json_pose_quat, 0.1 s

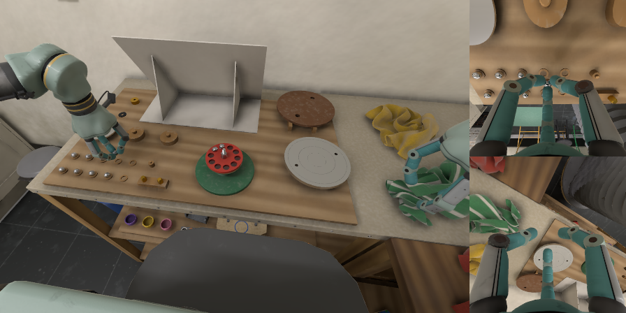R 325 -292 1048, 0 0 -100, 0 100 0, 40, tips 0 -28 146, 24 14 147, -24 14 147. L 432 402 920, 0 0 -100, 49 -87 0, 10, tips 0 13 146, 12 -7 146, -12 -7 146. Base. Head 8 50. Camera 101 12 1357, 63 9 -77, 14 -99 0
{"right": {"position": [0.325, -0.292, 1.048], "rotation": [0.002, -0.001, -1.000, 0.000], "gripper": 0.040, "thumb": [0.000, -0.028, 0.146], "index": [0.024, 0.014, 0.147], "middle": [-0.024, 0.014, 0.147]}, "left": {"position": [0.432, 0.402, 0.920], "rotation": [0.001, 0.967, 0.256, 0.002], "gripper": 0.010, "thumb": [0.000, 0.013, 0.146], "index": [0.012, -0.007, 0.146], "middle": [-0.012, -0.007, 0.146]}, "base": [0.000, 0.000, 0.000], "head": [0.140, 0.874]}

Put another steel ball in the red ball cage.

{"right": {"position": [0.325, -0.292, 1.047]}, "left": {"position": [0.435, 0.336, 0.952], "rotation": [0.000, 0.967, 0.255, 0.001], "gripper": 0.000, "thumb": [0.000, 0.005, 0.143], "index": [0.001, -0.001, 0.141], "middle": [-0.002, -0.001, 0.141]}}
